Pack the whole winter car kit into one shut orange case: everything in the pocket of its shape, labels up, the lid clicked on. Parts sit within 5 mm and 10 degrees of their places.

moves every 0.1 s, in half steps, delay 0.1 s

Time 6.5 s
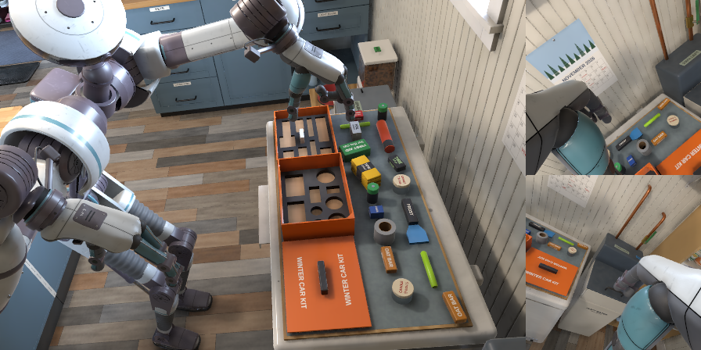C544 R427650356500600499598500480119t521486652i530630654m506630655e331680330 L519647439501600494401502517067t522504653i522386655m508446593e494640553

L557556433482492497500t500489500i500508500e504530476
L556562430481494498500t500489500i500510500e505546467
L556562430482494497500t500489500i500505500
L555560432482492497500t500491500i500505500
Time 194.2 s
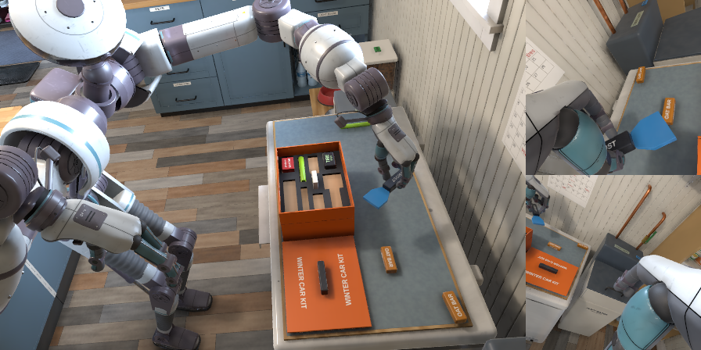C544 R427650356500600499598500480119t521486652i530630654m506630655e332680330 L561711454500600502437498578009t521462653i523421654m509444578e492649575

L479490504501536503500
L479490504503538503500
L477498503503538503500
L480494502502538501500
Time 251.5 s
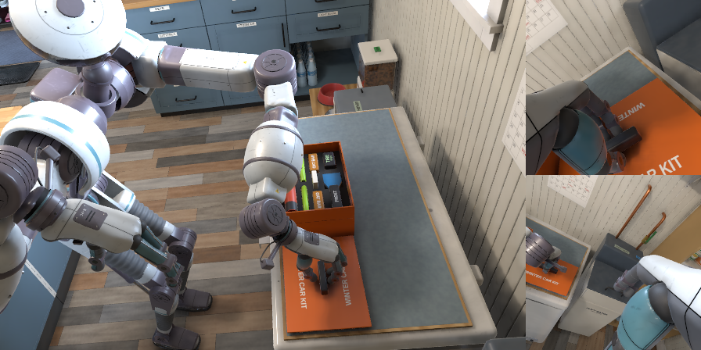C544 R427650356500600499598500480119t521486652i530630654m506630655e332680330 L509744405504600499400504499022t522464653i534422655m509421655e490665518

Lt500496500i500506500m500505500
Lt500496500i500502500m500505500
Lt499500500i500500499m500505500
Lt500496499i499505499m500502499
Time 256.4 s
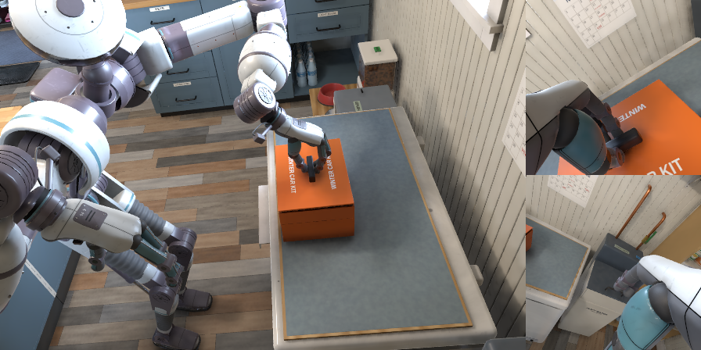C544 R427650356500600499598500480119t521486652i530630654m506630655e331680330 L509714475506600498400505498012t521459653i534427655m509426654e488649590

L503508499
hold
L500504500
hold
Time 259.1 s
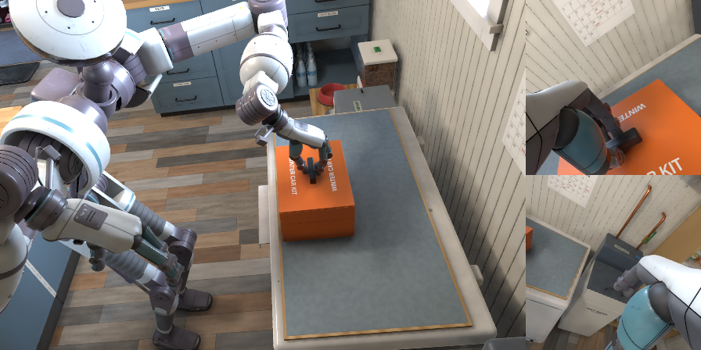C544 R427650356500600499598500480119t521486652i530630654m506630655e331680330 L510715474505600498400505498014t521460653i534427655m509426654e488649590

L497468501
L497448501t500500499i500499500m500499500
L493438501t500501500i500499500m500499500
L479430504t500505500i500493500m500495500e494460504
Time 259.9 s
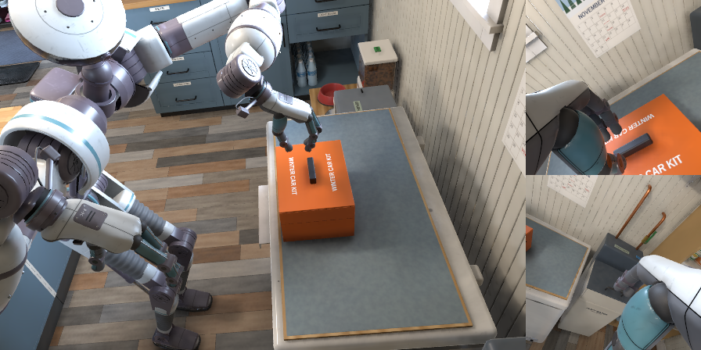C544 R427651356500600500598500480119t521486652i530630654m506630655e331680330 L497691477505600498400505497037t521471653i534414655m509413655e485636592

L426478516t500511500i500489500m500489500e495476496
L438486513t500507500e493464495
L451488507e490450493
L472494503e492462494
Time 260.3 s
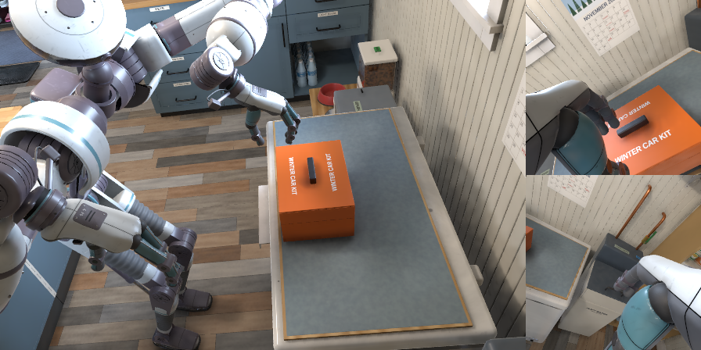C544 R427650356500600499598499480119t521486652i530630654m506630655e331679330 L484687479505600498400505497058t521481653i534403655m509403655e484628591

L488500502
hold
hold
L502500501500500500500
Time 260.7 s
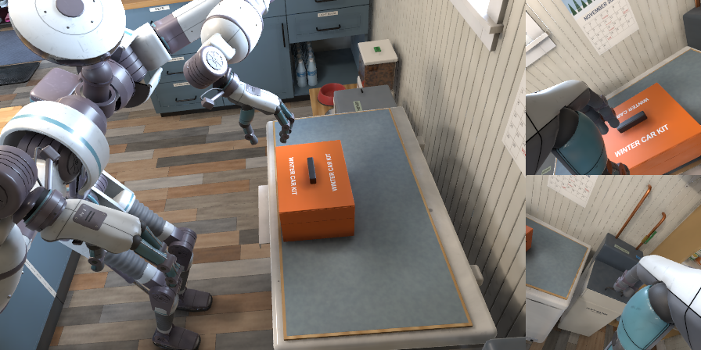C544 R427650356500600499598500480119t521486652i530630654m506630655e331680330 L482687480504600498400504497058t521481653i534403655m509402655e483627591

hold
hold
hold
hold
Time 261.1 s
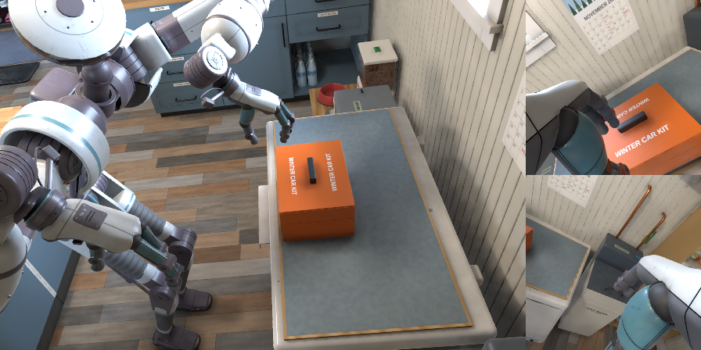C544 R427650356500600499598500480119t521486652i530630654m506630655e331680330 L482687480505600498400505497058t521481653i534403655m509402655e483627591

hold
hold
hold
hold
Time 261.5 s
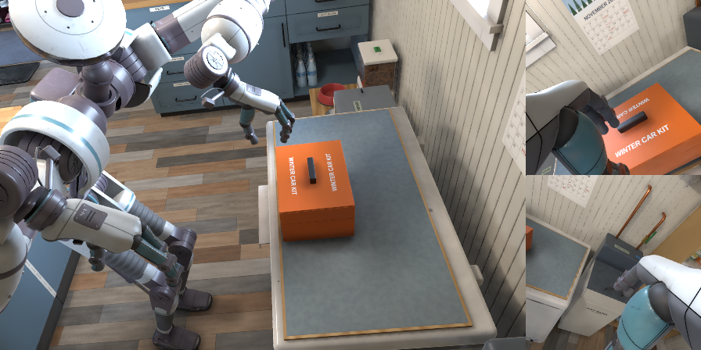C544 R427650356500600499598500480119t521486652i530630654m506630655e331680330 L482687480505600498400504497058t521481653i534403655m509402655e483627591

hold
hold
hold
hold
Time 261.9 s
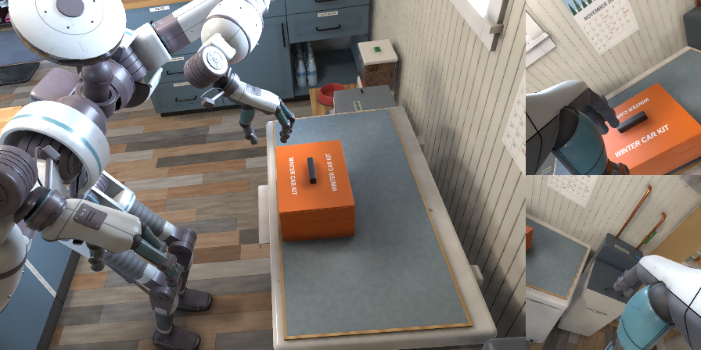C544 R427650356500600499598500480119t521486652i530630654m506630655e331680330 L482687480505600498400504497058t521481653i534403655m509402655e483627591

done
